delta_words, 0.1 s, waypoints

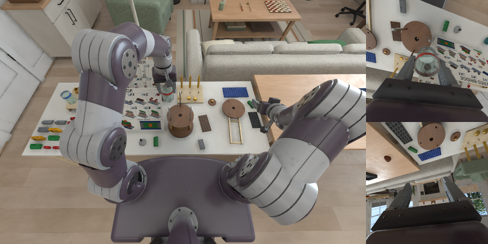R 386 591 413, 12 65 75, -99 -1 17, 80. L -78 544 459, 0 100 -1, -99 0 -11, 57. Base. Head 0 62. Camera 1628, 0 88 47, 100 0 0

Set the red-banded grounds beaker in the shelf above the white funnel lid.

R left 2 up 1 ccw 1 L left 2 tipaway 0 close 10 B495443500 E501497
